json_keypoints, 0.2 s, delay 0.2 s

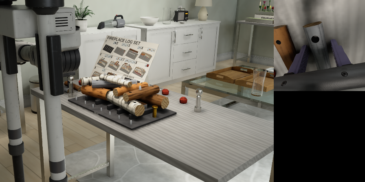R 561 529 15, 0 1 -100, -100 -2 0, 47. Base. Camera -352 -1015 565, 65 70 -30, 73 -68 2
{"arm": {"points": [561.5, 528.1, 135.3, 594.6, 529.8, 15.1, 527.3, 528.7, 15.4]}, "base": [0.0, 0.0, 0.000]}

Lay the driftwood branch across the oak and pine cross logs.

{"arm": {"points": [561.4, 528.3, 135.5, 574.9, 529.6, 15.5, 547.5, 529.1, 15.5]}}
